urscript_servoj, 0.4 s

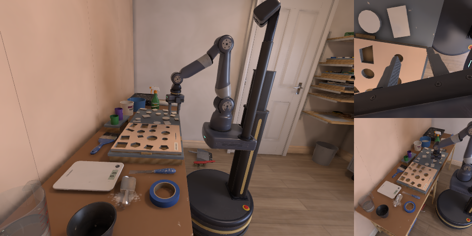R joints -6 15 108 -2 56 71, 391 29 155, 2 -3 -100, -90 -43 0, 51. Torso joints 433. Base. Camera 414 1051 484, -4 -94 -34, -100 2 7
servoj([-0.1063, 0.2593, 1.8912, -0.0349, 0.9789, 1.2470])
rq_move(138)
set_torso([0.433])
set_base([0.000, 0.000, 0.0000])

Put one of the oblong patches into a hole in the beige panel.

servoj([0.0342, 0.4485, 1.8197, 0.0066, 0.8699, 1.2293])
set_base([0.000, 0.000, -0.0001])
